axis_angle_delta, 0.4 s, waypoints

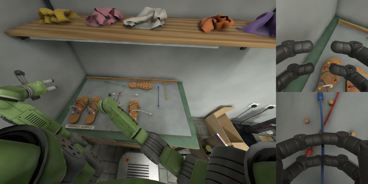R 462 223 73, 46 15 -87, 30 -95 0, 0, tips 17 -4 131, 18 4 131, -18 7 131, -18 -7 131. L 435 557 331, 74 35 -57, 43 -90 0, 22, tips 19 18 130, 18 -19 130, -18 -19 131, -18 19 131. Base. Camera 107 7 726, 62 4 -78, 6 -100 0

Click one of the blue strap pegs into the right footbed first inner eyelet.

right position: 1.3 -1.3 -5.2; rotation: 0.03 -0.07 1.00 10.3; gripper: 0.0; thumb: 0.2 2.6 -2.4; index: 0.0 -3.7 -4.2; middle: 0.0 -3.7 -3.9; ring: 0.0 3.7 -3.9
left position: 0.0 0.0 0.0; thumb: 0.0 0.1 0.0; index: 0.0 -0.1 0.0; middle: 0.0 0.0 0.0; ring: 0.0 0.0 0.0
base: 0.0 0.0 0.0
